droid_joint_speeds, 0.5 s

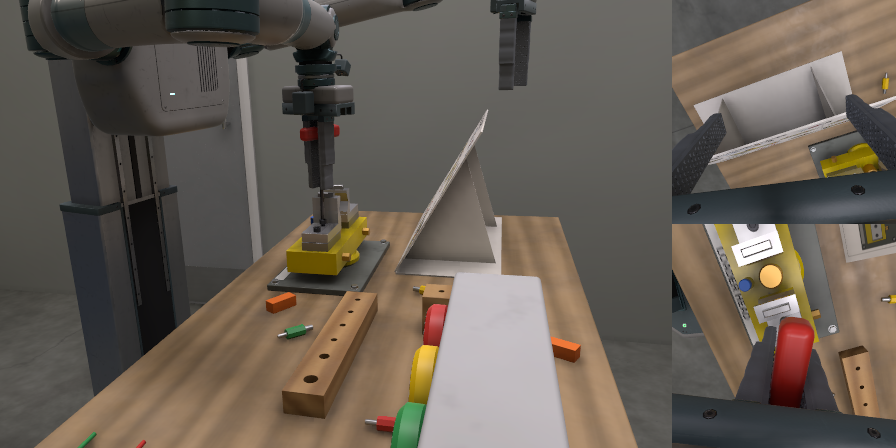R joints 90 21 -94 127 -93 87 -150, 426 -31 183, 0 0 -100, 97 -25 0, 17. L joints 103 31 -92 76 99 -97 46, 706 219 339, 0 0 -100, 0 -100 0, 128. Torso joints 772. Base. Camera 915 -899 387, -45 85 -27, 89 46 -4

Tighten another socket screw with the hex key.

[-0.07, 0.00, 0.06, 0.00, -0.03, 0.07, 2.05, 1.00, 0.00, 0.00, 0.00, 0.00, 0.00, 0.00, 0.00, 0.00, 0.000, 0.000, 0.000, 0.000]
